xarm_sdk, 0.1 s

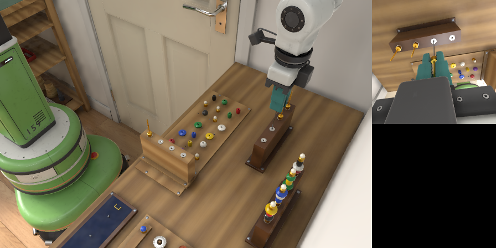R 899 157 175, -1 0 -100, -6 -100 0, 10. Base. Camera 1015 -381 688, -38 55 -75, 84 54 -3
arm.set_servo_cartesian([898.6, 156.5, 175.2, 179.9, 0.5, -3.6])
arm.set_gripper_position(93)
base.move(0.0, 0.0, 0.0)

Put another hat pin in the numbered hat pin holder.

arm.set_servo_cartesian([898.8, 156.6, 150.8, 179.9, 0.4, -3.6])
arm.set_gripper_position(3)
